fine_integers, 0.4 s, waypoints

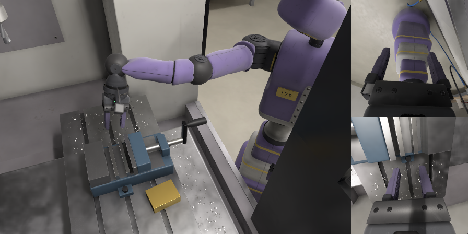R 442 -453 573, 37 4 -93, 69 -69 25, 34. L 272 50 362, 0 0 -100, 0 -100 0, 68. Camera 861 -52 1210, -61 -29 -74, -44 90 0
44238,-45289,57318,27277,11898,5544,3351,27250,5020,36231,-31395,-1,34,6800

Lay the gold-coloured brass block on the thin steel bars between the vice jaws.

44412,-44912,57596,27548,11424,5502,3352,27260,4988,36235,-31389,-1,39,6800
